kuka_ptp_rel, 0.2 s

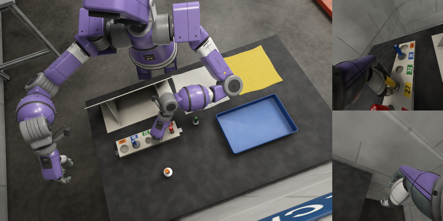R joints 100 49 -52 88 -119 87 -151, 600 -280 324, 0 0 -100, 100 0 0, 20, tips 15 22 124, 15 72 126, 7 43 74, -10 40 66. L joints 65 39 -68 127 30 -76 45, 403 25 76, 0 0 -100, -84 54 0, 19, tips 15 -23 124, 15 -71 125, 6 -44 71, -10 -40 64. Torso joints 476. Base. Camera 698 154 1092, -38 -8 -92, 3 99 -10

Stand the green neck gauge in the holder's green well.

R: GRIP(20.2)
L: PTP_REL {A1 1.62, A2 0.98, A3 1.40, A4 1.96, A5 3.16, A6 -1.40, A7 -0.91}
L: GRIP(21.0)
L: SET_ring({ring_x 0.0, ring_y -0.1, ring_z 1.7})
